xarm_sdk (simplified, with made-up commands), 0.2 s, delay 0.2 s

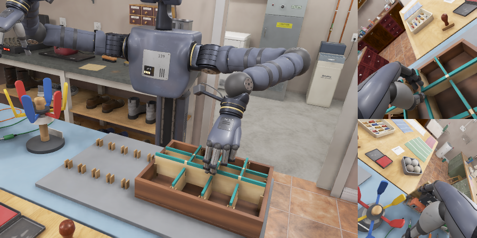R 550 -283 303, 0 0 -100, 100 0 0, 96, tips 15 -12 123, 21 106 124, 4 106 125, -13 107 122, -28 104 102. L 572 375 111, 4 -1 -100, -100 1 -5, 13, tips 15 -33 124, 24 -61 126, 6 -61 125, -9 -40 64, -22 -39 57. Camera 1167 475 513, -86 -29 -42, -35 93 7
right.set_servo_cartesian([549.9, -283.4, 303.1, -180.0, 0.0, 90.0])
right.set_gripper_position(850)
right.move_thumb(14.9, -12.0, 123.1)
right.move_index(21.1, 105.6, 124.2)
right.move_middle(4.0, 106.3, 125.3)
right.move_ring(-12.5, 106.7, 121.6)
right.move_little(-28.1, 104.4, 102.2)
left.set_servo_cartesian([572.4, 375.1, 111.3, -177.4, -0.6, -90.6])
left.set_gripper_position(114)
left.move_thumb(14.8, -32.9, 124.1)
left.move_index(24.3, -61.0, 125.8)
left.move_middle(6.5, -60.7, 125.0)
left.move_ring(-9.5, -40.2, 64.1)
left.move_little(-21.5, -39.3, 57.0)

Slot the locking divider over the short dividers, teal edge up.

right.set_servo_cartesian([549.9, -283.6, 303.0, -180.0, 0.0, 89.9])
left.set_servo_cartesian([562.1, 375.6, 125.3, -186.5, -0.2, -92.4])
left.set_gripper_position(111)
left.move_thumb(14.8, -33.1, 124.1)
left.move_index(24.3, -61.1, 125.8)
left.move_middle(6.6, -60.8, 125.0)
left.move_ring(-9.5, -40.5, 65.6)
left.move_little(-21.4, -39.3, 60.0)
